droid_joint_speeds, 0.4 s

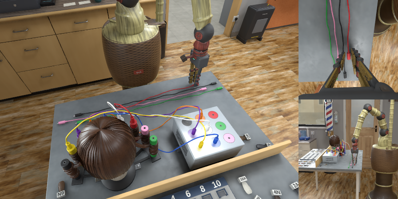R joints -36 19 35 107 4 18 -61, 399 274 37, 0 2 -100, -100 -6 0, 22. Torso joints 232. Base. Camera 1037 -115 674, -66 14 -74, 23 97 -2

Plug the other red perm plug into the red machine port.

[0.01, 0.07, 0.02, -0.04, 0.08, -0.05, -0.09, 1.00, 0.001, 0.000, 0.000, 0.000]
